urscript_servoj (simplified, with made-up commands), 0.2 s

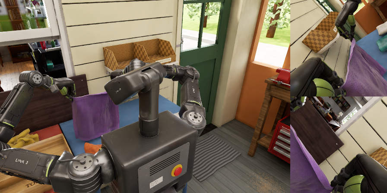R joints 110 42 -76 119 63 -83 57, 491 -101 1087, 38 -3 -93, 88 32 35, 0, tips 12 39 125, 22 48 125, 3 51 127, -12 47 122, -28 49 109. L joints 95 50 -61 96 109 -68 -18, 496 128 1094, 21 -25 -94, -35 88 -31, 0, tips 16 -39 125, 23 -51 126, 3 -49 125, -12 -47 121, -28 -48 109. Torso joints 299. Base. Camera -412 290 1536, 75 -48 -46, -55 -84 -2
right: servoj([1.9215, 0.7354, -1.3335, 2.0697, 1.0997, -1.4418, 0.9868])
right: rq_move(255)
right: set_thumb([0.012, 0.039, 0.125])
right: set_index([0.022, 0.048, 0.125])
right: set_middle([0.003, 0.051, 0.127])
right: set_ring([-0.012, 0.047, 0.122])
right: set_little([-0.028, 0.049, 0.109])
left: servoj([1.6659, 0.8649, -1.0610, 1.6780, 1.9079, -1.1880, -0.3219])
left: rq_move(255)
left: set_thumb([0.016, -0.039, 0.125])
left: set_index([0.023, -0.051, 0.126])
left: set_middle([0.003, -0.049, 0.125])
left: set_ring([-0.012, -0.047, 0.121])
left: set_little([-0.028, -0.048, 0.109])
set_torso([0.299])
set_base([0.000, 0.000, 0.0000])

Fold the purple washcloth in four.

right: servoj([1.9004, 0.7389, -1.3582, 2.0641, 1.0863, -1.4120, 0.9448])
right: set_thumb([0.019, 0.074, 0.108])
right: set_index([0.019, 0.030, 0.117])
right: set_middle([0.005, 0.041, 0.121])
left: servoj([1.6409, 0.8700, -1.0728, 1.6935, 1.8727, -1.1618, -0.3239])
left: set_thumb([0.019, -0.072, 0.109])
left: set_index([0.018, -0.031, 0.117])
left: set_middle([0.005, -0.041, 0.121])
set_base([0.000, 0.000, 0.0001])
